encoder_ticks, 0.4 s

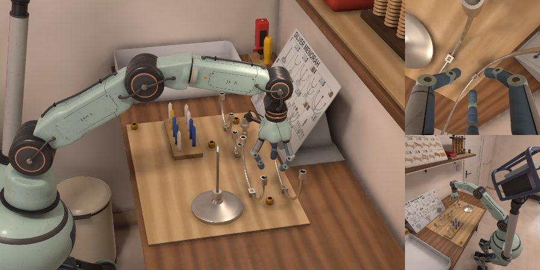R joints 13 39 50 3 80 -19, 608 -139 99, 0 0 -100, 99 10 0, 50, tips 0 -33 147, 29 17 147, -28 17 146. Torso joints 143. Base. Camera 27 -1601 1201, 21 81 -54, 97 -25 0
2198,2497,2613,2078,2956,1829,50,0,-33,147,29,17,147,-28,17,146,143,0,0,2048

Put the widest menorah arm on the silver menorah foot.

2216,2606,2489,2081,2967,1919,50,0,-33,147,29,17,146,-28,17,146,143,0,0,2048
